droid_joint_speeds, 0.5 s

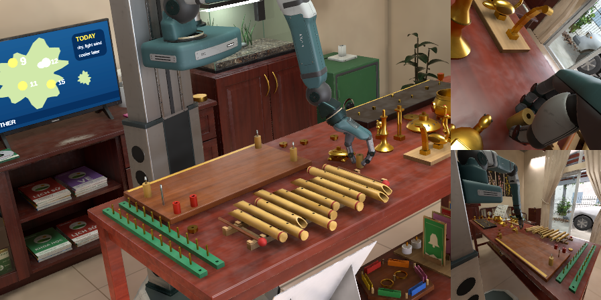R joints -12 72 98 -26 0, 593 132 805, 0 0 -100, 98 21 0, 17, tips 15 31 125, 24 64 125, 7 62 126. Torso joints 801. Base. Camera 1455 -1447 1551, -62 70 -36, 77 63 -10

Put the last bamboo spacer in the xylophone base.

[0.00, 0.00, 0.00, 0.00, 0.00, 1.00, 0.002, 0.025, -0.008, -0.002, -0.007, -0.003, -0.002, -0.010, -0.006, 0.000, 0.000, 0.000, 0.000]
